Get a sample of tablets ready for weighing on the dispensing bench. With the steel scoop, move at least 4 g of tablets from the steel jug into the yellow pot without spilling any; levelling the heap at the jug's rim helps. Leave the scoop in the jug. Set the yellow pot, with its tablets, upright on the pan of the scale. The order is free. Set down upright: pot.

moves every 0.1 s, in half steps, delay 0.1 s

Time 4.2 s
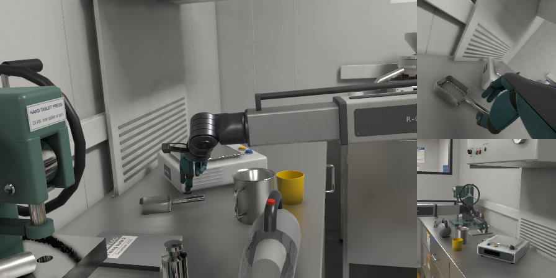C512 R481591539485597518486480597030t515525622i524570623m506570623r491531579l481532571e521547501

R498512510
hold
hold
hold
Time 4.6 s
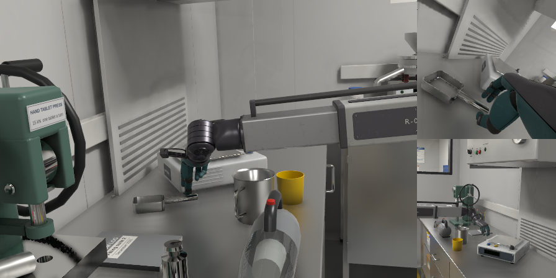C512 R481594543484597519491480597030t515525622i524570623m506570623r491531579l481532571e519550504

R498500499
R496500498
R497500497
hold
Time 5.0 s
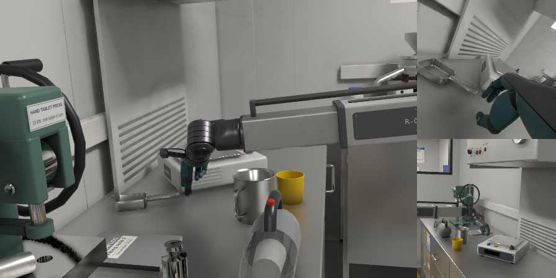C512 R480594544484597519491480597030t515525622i524570623m506570623r491531579l481532571e519550504

hold
R496500500502500501500i500501500
R473500508504498500500t500502500i500498500m500499500
R447502516509498500500t500506499i500498500m500497499r500500499l501500500
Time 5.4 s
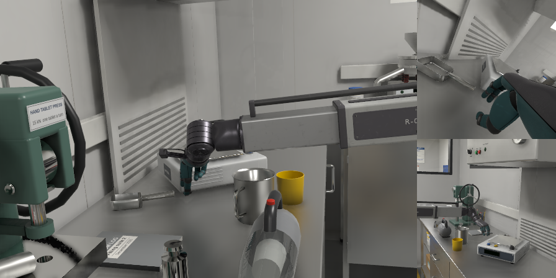C512 R480594544484597520491479597031t515525622i524571623m506570623r491531579l481532571e519551504

R431502522513496499500t500501500i500501500m500499500
R427502522513496499500t500501500i500501500
R425502521513496499500t501508498i499495500m500496499r500500497l501500498
R427504522515496500500t500499500i500500501m501500500r500500499l500501501
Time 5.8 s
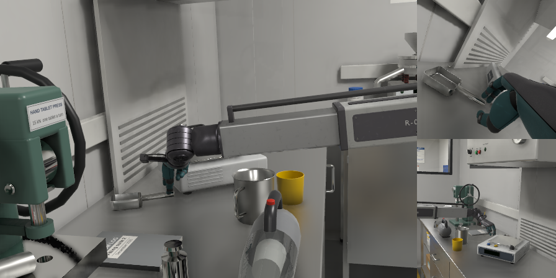C512 R465595549485595527488471595026t515528621i524570623m506569623r491531578l482532570e507553506

R436510520513498499500t500499500i500501500m500499500l500501501
R450512519511498500500t499495502i501501500m500502501r500500501
R471508511t500497501
R489502504i500499500
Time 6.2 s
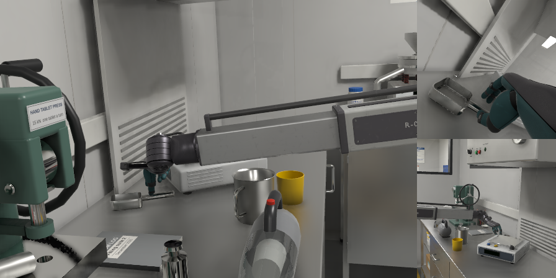C512 R454596553485593534486464592025t515528621i524569623m506567623r491531578l482532570e493558508

hold
hold
hold
R500516504
R502532510
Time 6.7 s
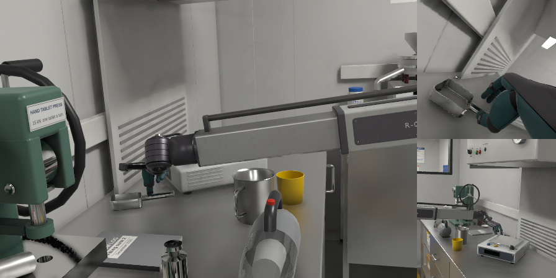C512 R452597554484592535486463592027t515527622i524568623m506568623r491531578l482532570e492559508

R499538513
R495534511
R495520507
hold
